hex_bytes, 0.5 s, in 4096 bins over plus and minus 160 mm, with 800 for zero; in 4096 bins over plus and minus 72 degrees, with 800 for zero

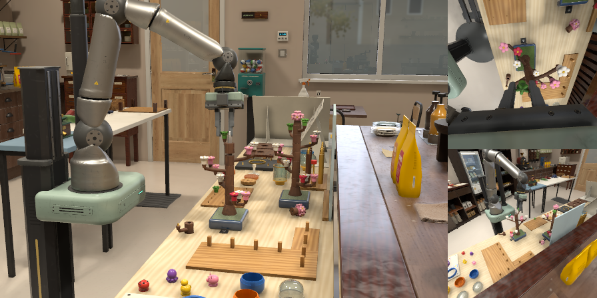R 3 254 1536, 0 97 -24, 98 -5 -20, 26. Camera 526, 0 19 98, 100 0 0

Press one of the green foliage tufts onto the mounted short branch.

8147FA8437FE7F37FFA0B
